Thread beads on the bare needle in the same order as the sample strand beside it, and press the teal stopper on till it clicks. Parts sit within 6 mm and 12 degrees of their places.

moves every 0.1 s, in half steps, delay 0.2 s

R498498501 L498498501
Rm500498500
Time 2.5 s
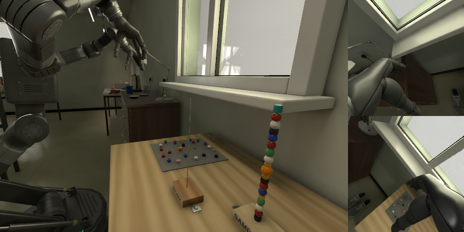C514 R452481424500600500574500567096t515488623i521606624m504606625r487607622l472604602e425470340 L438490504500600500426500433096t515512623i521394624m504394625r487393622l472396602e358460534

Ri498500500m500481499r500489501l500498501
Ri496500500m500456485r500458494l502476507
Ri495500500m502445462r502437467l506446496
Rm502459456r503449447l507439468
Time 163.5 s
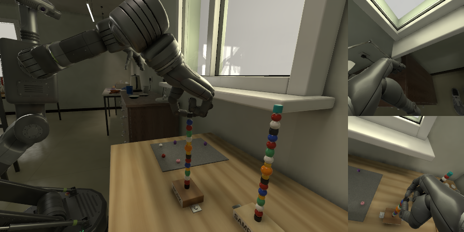C514 R510526339497595531599500511003t518533606i519558608m506544567r490541559l478540554e453469386 L438490504500600500426500433096t515512623i521394624m504394625r487393622l472396602e357460535

R414532473t499495500i499506500m500500502r500500502l500500501
R406546506500498500500t499491501i499510500m500500504r500500503l500499503
R413552540500494500500t499494500m500500505r500500503l501499504
R436554571500492500500i499505499m500500505r500500503l501499504e508494554
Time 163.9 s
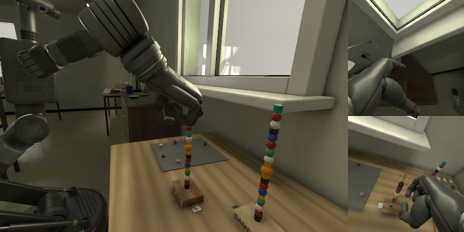C514 R500530332497595531599500511007t518530606i518561608m506544567r490541560l478540554e452469382 L438490504500600500426500433096t515512623i521394624m504394625r487393622l472396602e357460535

R458552590500492500500e506490562
R478548603501492502500r500500502l500500502
R488546609501492502500m500500501
R494542607501492502500r500499501
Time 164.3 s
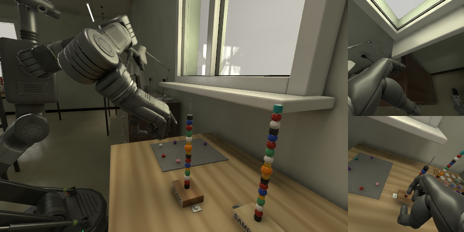C514 R487541344496595530599499514017t517524606i517570608m506543573r490541564l479539558e453468392 L438490504500600500426500433096t515512623i521394624m504394625r487393622l472396602e357460535

R494542607500492500500r500499501
R492542610500492500500
R492540610500492500500r500500501
R492540610500494500500e487504574
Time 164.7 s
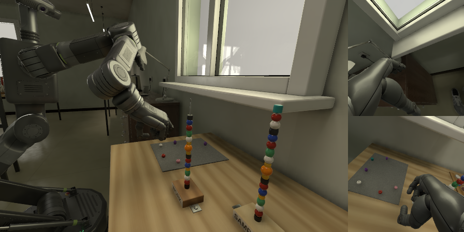C514 R485551366494595530598500520017t517524606i517570607m506543574r490540565l478539559e454468408 L438490504500600500426500433096t515512623i521394624m504394625r487393622l472396602e357460535

R494538607500494500500e483502569
R494540607e483504567
R493542605
R494540595500498500500
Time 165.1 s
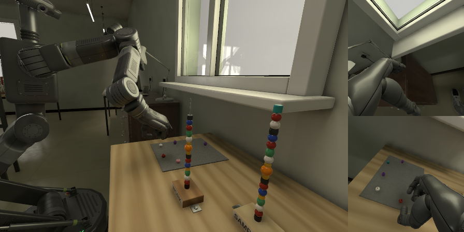C514 R484560388493595530597500524017t517524606i517570607m506543574r490540566l478539560e451469424 L438490504500600500426500433096t515512623i521394624m504394625r487393622l472396602e357459534

R494538576
R495532551
R497524528
R499514511
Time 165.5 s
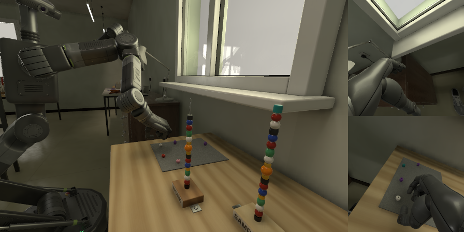C514 R483568406492595529597500526017t517524606i517570607m506543574r490540566l478539560e447472437 L438490504500600500426500433096t515512623i521394624m504394625r487393622l472396602e358460534

hold
R498496501
hold
R500498500t500503500i500498500
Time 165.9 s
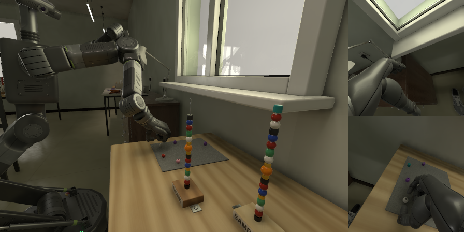C514 R483573411492595530597500526017t517524606i517570607m506543574r490540566l478539560e446474439 L438490504500600500426500433096t515512623i521394624m504394625r487393622l472396602e358460534

R511516501t501505500i501495500
R519532501e511526489
R515534500i501495500e512524484
R504524499i500495500e509520487
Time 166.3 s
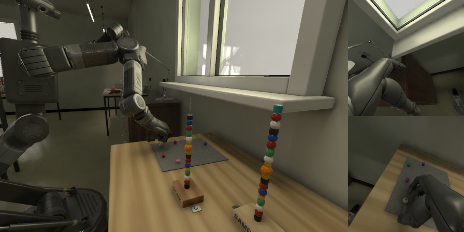C514 R484574412492595530597500526014t517526606i517568607m506543574r490540566l478539560e447475439 L438490504500600500426500433096t515512623i521394624m504394625r487393622l472396602e358460534

R498512501t500501500i500495500e503514497
R496504501t500502500i500495500
Rt500503500i501495500
Rt500504500i501495500
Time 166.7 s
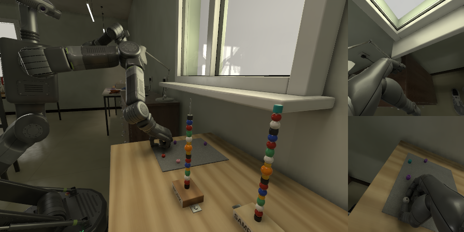C514 R486580411491595530597501526008t518530606i518562608m506543574r490540566l478539560e448479437 L438490504500600500426500433096t515512623i521394624m504394625r487393622l472396602e358460534

Rt500504500i501495500
Rt500501499i500499499r500500499
Rt500502498i500498498m500500497r500500497l501500497
hold
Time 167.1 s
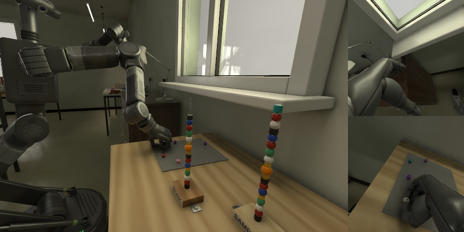C514 R486580412492595530597500526003t518532607i519557608m506543574r490540566l478539560e448480437 L438490504500600500426500433096t515512623i521394624m504394625r487393622l472396602e358460534

Rt500504499i500496499m500500497r500500497
Rm500500497r500500497l500500498
R498486499
R499474496i501496498m500500497r500501498l500501498
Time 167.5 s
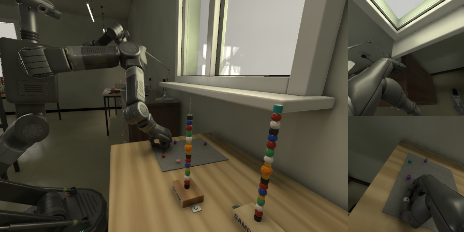C514 R486580412492595530597500526003t518533606i518558608m506543571r490540563l479539557e448480437 L438490504500600500426500433096t515512623i521394624m504394625r487393622l472396602e358460534

R505450488
R508430477
R518416458500502500500t501502499m500501498r500501498l500501499e498446478
R524414444e501450465
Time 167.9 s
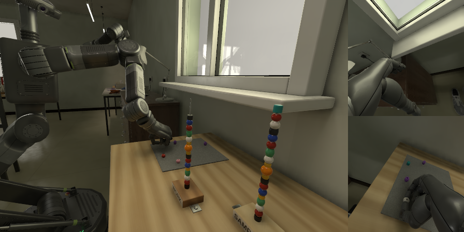C514 R487575411492595530597500526003t517533607i518558609m507544568r490541560l479540555e448476437 L438490504500600500426500433096t515512623i521394624m504394625r487393622l472396602e358460534

R529418432502504499500e506458459
R531422430502506499500e506466459
R531424430500506500500e507472455
R531424432500506500500e505472455
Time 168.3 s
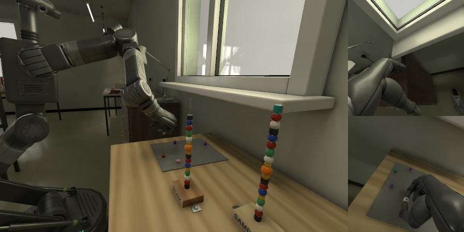C514 R492559400492595530597500524003t518533607i519558608m507545566r490542559l478541554e448466431 L438490504500600500426500433096t515512623i521394624m504394625r487393622l472396602e358460534

R529422432500508500500e503476458
R529422432500508500500e503478456
R529422432500508500500e502478454
R529422430499508498500
